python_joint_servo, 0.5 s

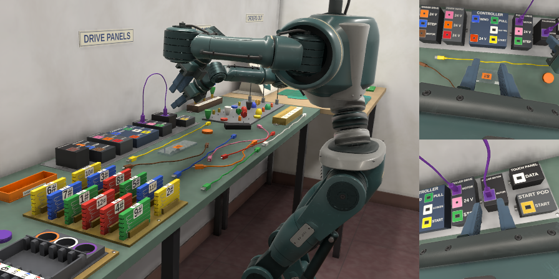R joints 56 32 -68 98 19 -71 64, 607 -132 907, 76 0 -65, 0 -100 0, 28. L joints 93 29 -91 114 56 -87 77, 500 67 1008, 59 1 -81, -12 -99 -10, 34. Torso joints 391. Base. Camera -245 1430 1282, 40 -88 -28, -90 -42 4
right.servo_j([0.977, 0.561, -1.180, 1.713, 0.336, -1.247, 1.114])
right.gripper.move(0.028)
left.servo_j([1.619, 0.505, -1.592, 1.989, 0.978, -1.517, 1.348])
left.gripper.move(0.034)
torso.move(0.391)
base.move(0.000, 0.000, 0.000)

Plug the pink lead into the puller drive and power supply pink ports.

right.servo_j([1.016, 0.809, -1.091, 2.004, 0.751, -1.311, 0.825])
right.gripper.move(0.034)
left.servo_j([1.629, 0.477, -1.605, 1.948, 1.211, -1.585, 1.064])
